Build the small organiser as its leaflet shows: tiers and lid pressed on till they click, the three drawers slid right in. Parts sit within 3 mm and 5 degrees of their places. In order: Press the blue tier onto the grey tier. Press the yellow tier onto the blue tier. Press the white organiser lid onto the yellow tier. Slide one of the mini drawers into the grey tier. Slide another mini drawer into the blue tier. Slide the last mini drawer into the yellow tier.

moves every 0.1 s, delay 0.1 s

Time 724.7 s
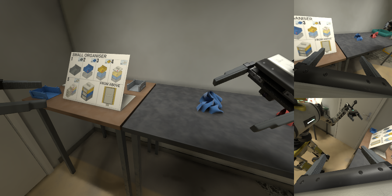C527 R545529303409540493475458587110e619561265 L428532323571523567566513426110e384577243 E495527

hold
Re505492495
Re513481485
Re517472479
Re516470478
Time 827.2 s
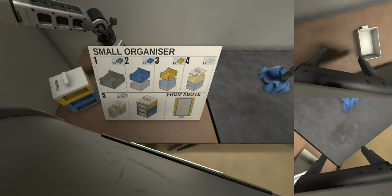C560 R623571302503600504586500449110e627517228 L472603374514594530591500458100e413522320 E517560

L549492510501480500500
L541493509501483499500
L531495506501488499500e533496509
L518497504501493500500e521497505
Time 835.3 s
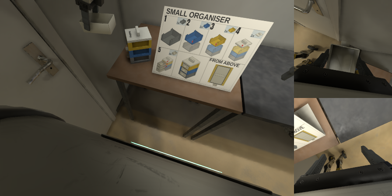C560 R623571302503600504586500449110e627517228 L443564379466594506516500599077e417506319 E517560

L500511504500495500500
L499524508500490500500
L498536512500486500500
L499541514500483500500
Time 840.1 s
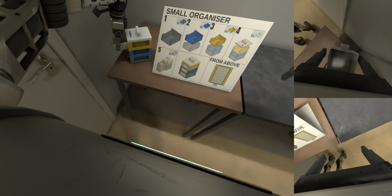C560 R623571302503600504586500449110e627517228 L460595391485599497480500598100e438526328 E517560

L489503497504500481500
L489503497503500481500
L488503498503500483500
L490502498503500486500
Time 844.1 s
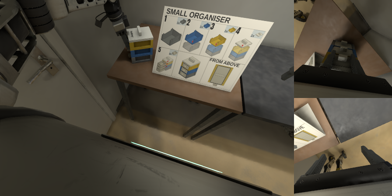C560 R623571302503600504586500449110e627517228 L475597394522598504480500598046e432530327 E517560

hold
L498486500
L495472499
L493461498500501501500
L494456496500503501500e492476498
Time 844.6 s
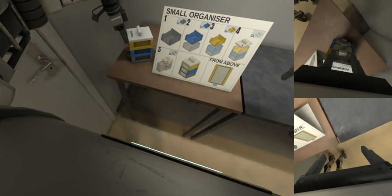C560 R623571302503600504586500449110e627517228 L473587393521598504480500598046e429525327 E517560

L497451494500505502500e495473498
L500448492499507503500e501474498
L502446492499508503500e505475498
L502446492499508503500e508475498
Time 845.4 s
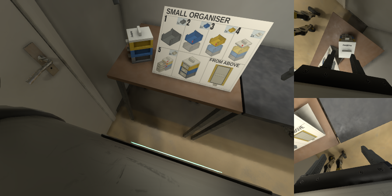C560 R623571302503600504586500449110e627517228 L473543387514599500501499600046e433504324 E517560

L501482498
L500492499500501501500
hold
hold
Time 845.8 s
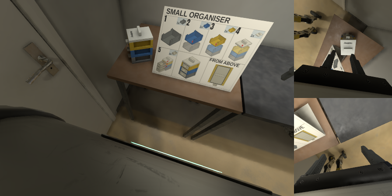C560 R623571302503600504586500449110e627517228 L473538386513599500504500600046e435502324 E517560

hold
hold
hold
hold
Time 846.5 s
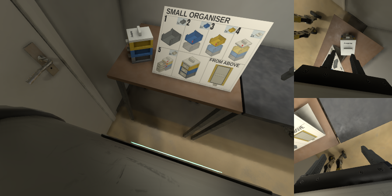C560 R623571302503600504586500449110e627517228 L473538386513599500503500600046e435502324 E517560

done
